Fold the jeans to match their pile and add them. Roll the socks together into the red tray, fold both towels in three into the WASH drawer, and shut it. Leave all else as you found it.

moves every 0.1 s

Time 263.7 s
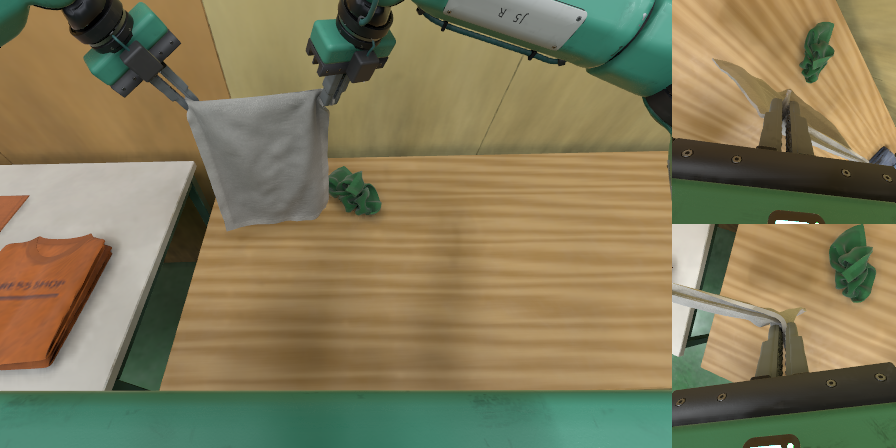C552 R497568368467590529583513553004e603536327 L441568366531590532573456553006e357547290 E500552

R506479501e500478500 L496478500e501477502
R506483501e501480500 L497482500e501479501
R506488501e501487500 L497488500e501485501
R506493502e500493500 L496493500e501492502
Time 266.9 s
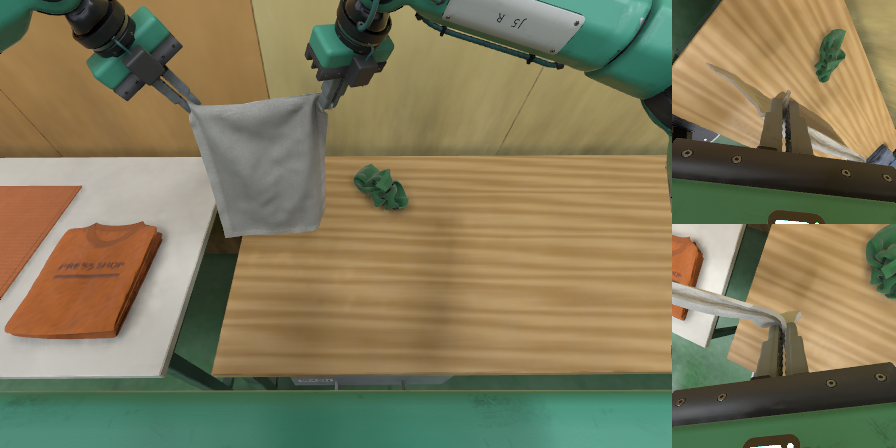C552 R496569368467590528583514554004e603538327 L441569366531589532572456553005e357548290 E500552

hold
hold
hold
hold
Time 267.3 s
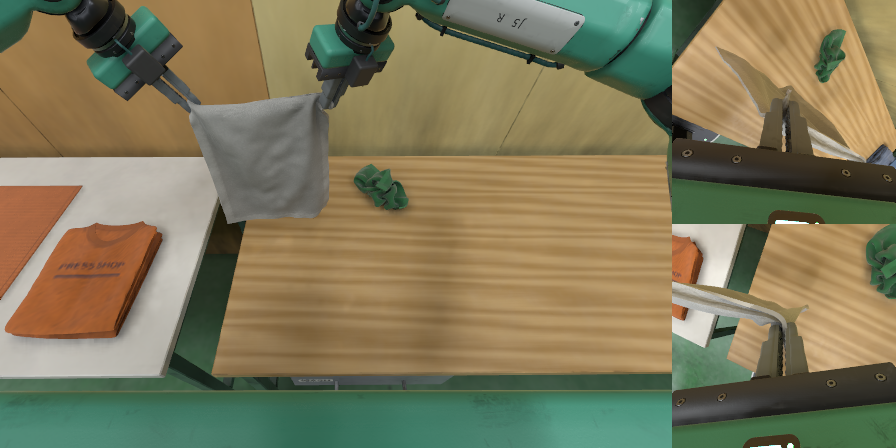C552 R496569368467590528583514554004e603538327 L441569366532589532572456553005e357548290 E500552

hold
hold
hold
hold
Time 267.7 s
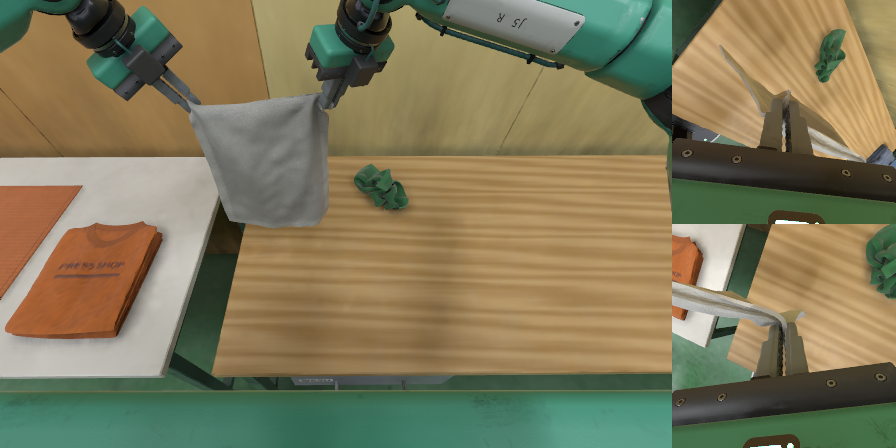C552 R496569368467590528583514554004e603538327 L441569366532589532572456553005e357548290 E500552

hold
hold
hold
hold
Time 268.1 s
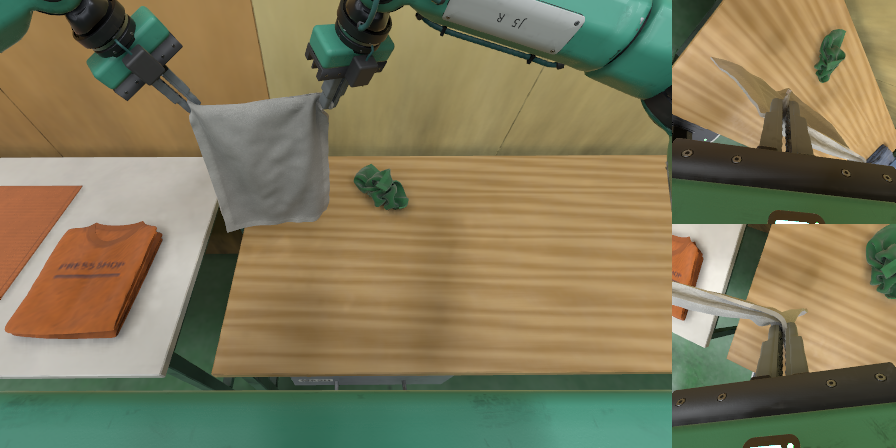C552 R496569368467590528583514554004e603538327 L441569366532589532572456553005e357548290 E500552

hold
hold
hold
hold
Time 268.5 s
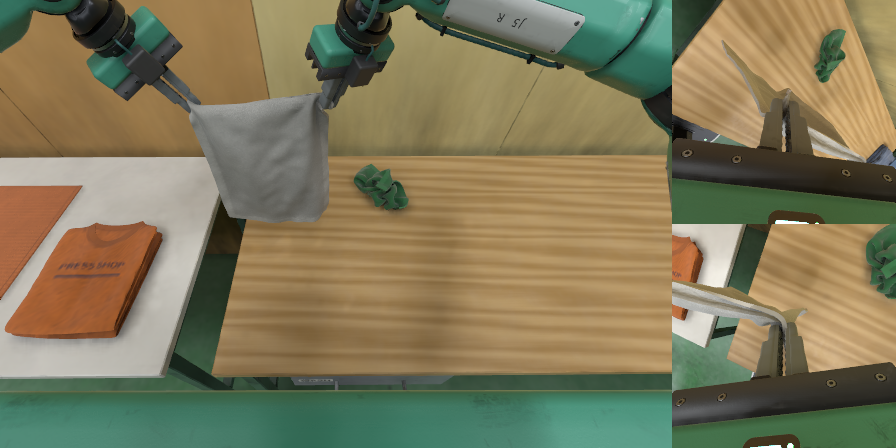C552 R496569368467590528583514554004e603538327 L441569366532589532572456553005e357548290 E500552

hold
hold
hold
hold
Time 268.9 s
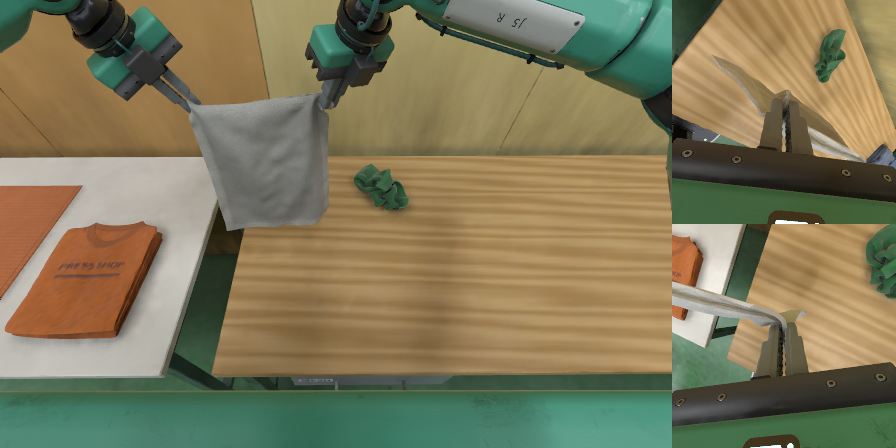C552 R496569368467590528583514554004e603538327 L441569366532589532572456553005e357548290 E500552

hold
hold
hold
R509502497 L505501496
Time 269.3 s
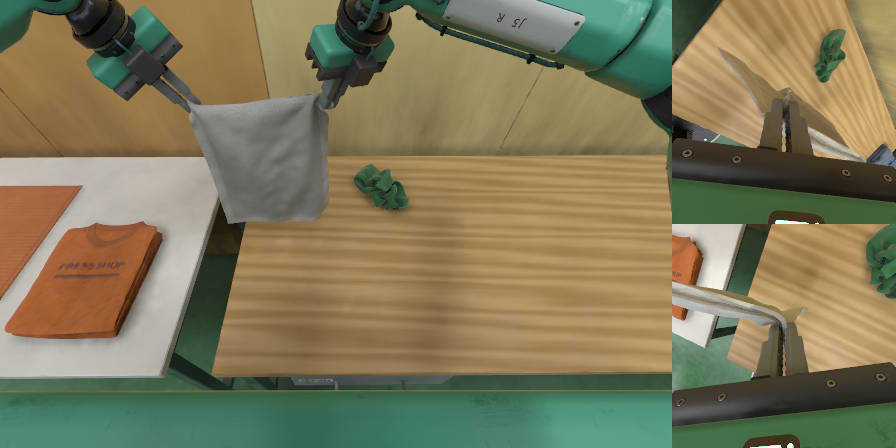C552 R496569368467590528583514554004e603538327 L441569366532589532572456553005e357548290 E500552

R514505493 L511504492
R520507489499501499500 L517506489499501501500
R523508486498501499500 L520507487498501501500
R525509484 L522509485498501501500
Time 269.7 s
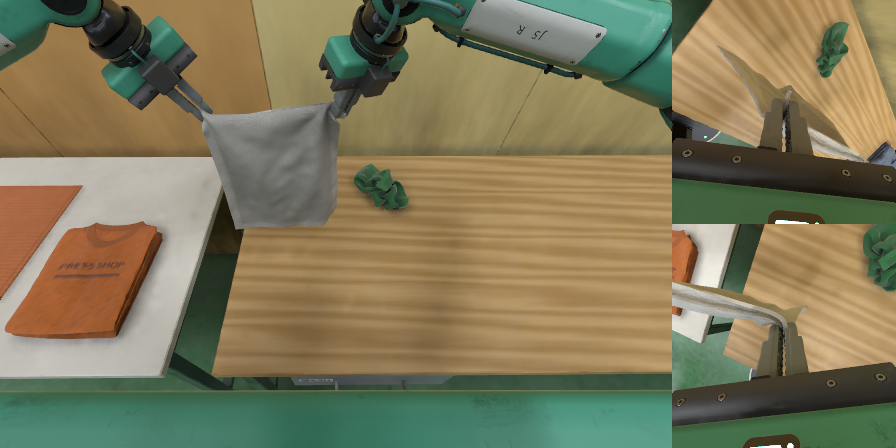C552 R502571364467590528583514554004e609539324 L447571362532590531573456553005e359549292 E500552

R524510484498501500500 L521510484498501501500
R522511483498502499500 L521511484498501501500
R521511483498502499500 L520511484498501501500
R521512482498501499500 L519511483498501501500
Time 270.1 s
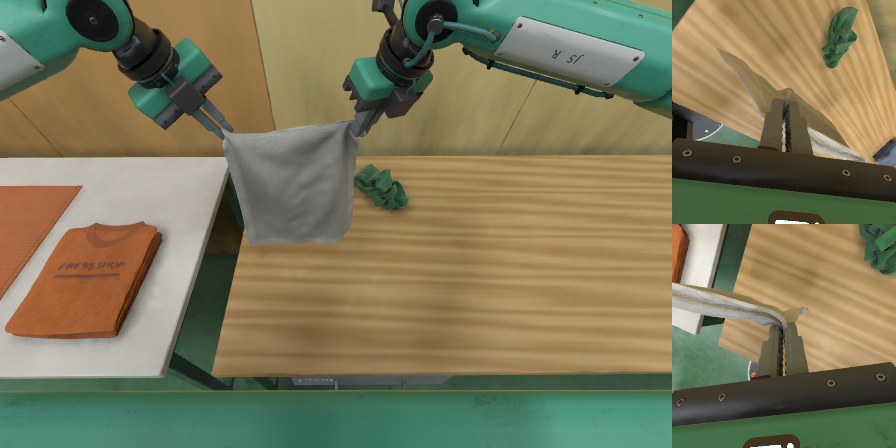C552 R511576357468591526584515552004e617542320 L456576356531591528573458554005e361550296 E500552

R520513482497501500500 L518512482498501501500e507498508
R519513481 L517513481498501501500e506499507
R517513480498501499500 L516513481498501501500
R515515479498501499500 L514514480497501501500
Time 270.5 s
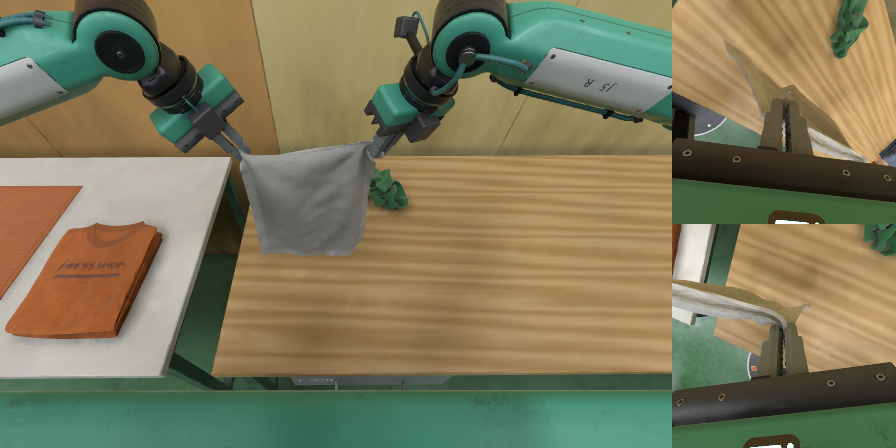C552 R518581349468592524584516552004e625546315 L463581349531592525574460554005e363550298 E500552

R512516479497501499500 L511515479497502501500
R509516479497501499500 L507516479
R506517478497501499500 L505517478498501501500
R503517477497501500500e507506495 L502517477497501501500
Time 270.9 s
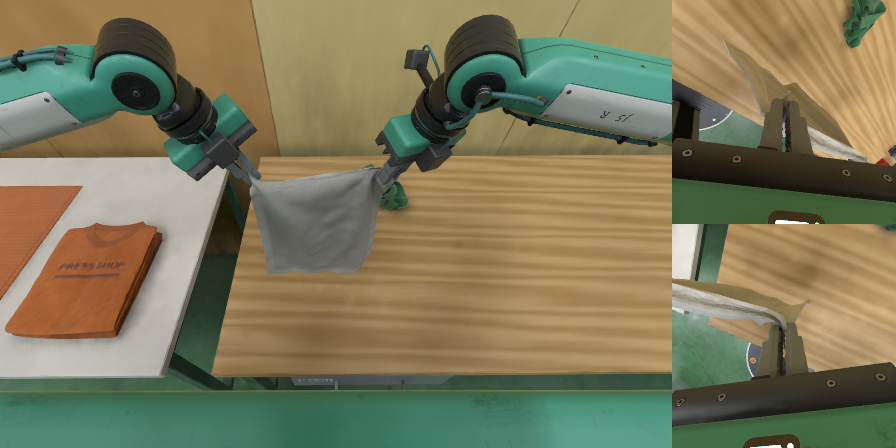C552 R522588341469593520585517550004e629549312 L467588340531592522575462554005e363552299 E500552

R502517476497500500500e505505496 L500517476496501501500
R501517477496500500500 L500517477495501501500
R501518478496500500500 L500518478496501501500
R501519478496500499500 L500519478496501500500
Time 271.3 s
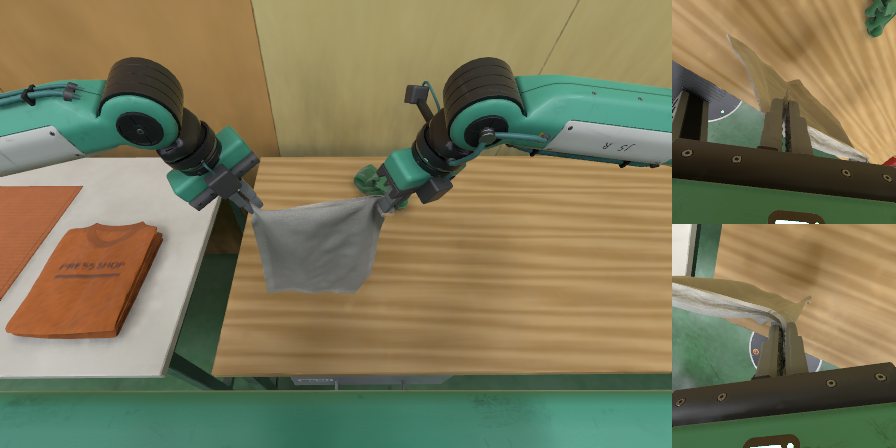C552 R522596331468594516584520550004e631552311 L468596331531594517576465555005e362555298 E500552

R501519477496500499500 L499519477496501500500
R500518478496500500500 L499518477496501501500
R500519478496500500500 L499518477496501501500
R501517480497500500500 L500517480496501501500
